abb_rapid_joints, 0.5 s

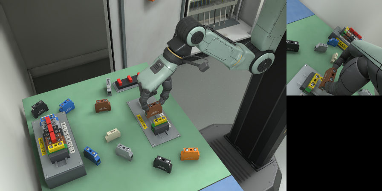R joints 8 0 128 3 -90 -6, 534 -31 121, 1 -1 -100, 100 -2 1, 22, tips 20 28 148, 20 85 150, 8 54 76, -13 52 68. Torso joints 714. Base. Camera 867 487 794, -34 -61 -72, -87 49 0
MoveAbsJ [7.9,0.1,127.6,3.5,-90.3,-5.6], vmax, fine, tool0;
g_MoveTo 22.4;
Set_thumb [20.0,28.0,148.4];
Set_index [20.1,84.7,149.8];
Set_middle [8.2,54.2,75.8];
Set_ring [-13.3,51.5,67.6];
Set_torso [714.1];
Set_base [0.0,0.0,0.0];

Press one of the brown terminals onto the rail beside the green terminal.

MoveAbsJ [5.8,-1.8,129.6,0.3,-90.3,-1.5], vmax, fine, tool0;
g_MoveTo 7.2;
Set_thumb [21.0,50.0,143.4];
Set_index [22.7,63.3,144.3];
Set_middle [8.2,54.3,75.8];
Set_ring [-13.3,51.7,67.7];
